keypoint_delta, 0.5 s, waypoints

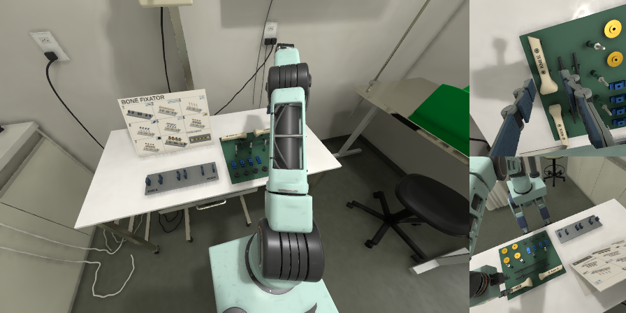R 197 493 722, 0 100 0, 24 0 -97, 44. Base. Camera 1422, 0 76 65, 100 0 0

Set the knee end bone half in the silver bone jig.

R508588517499499500499499500
